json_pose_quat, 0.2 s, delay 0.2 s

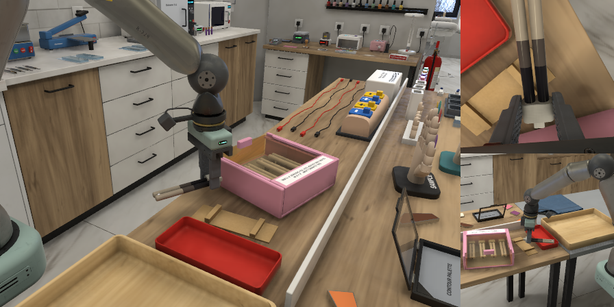R 377 -316 905, 2 -1 -100, 50 87 0, 32. Camera -198 -680 1283, 79 44 -42, 50 -87 3
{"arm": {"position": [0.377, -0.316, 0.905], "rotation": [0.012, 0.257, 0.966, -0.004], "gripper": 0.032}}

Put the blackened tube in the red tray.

{"arm": {"position": [0.321, -0.381, 0.903], "rotation": [0.011, 0.477, 0.879, -0.008], "gripper": 0.000}}
